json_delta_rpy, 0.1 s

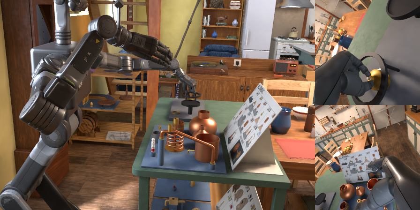R 389 -234 446, 22 83 -52, 96 -27 -1, 96, tips 15 -12 123, 21 106 124, 4 106 125, -13 107 122, -28 104 102. L 570 593 72, 15 21 -97, -91 42 -5, 0, tips 14 -39 124, 16 -62 125, 7 -45 62, -10 -43 56, -22 -42 51. Base. Camera 463 -1359 609, -5 95 -30, 100 6 3

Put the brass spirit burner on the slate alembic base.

{"left": {"position": {"x": 0.0, "y": -0.1, "z": -1.7}}}
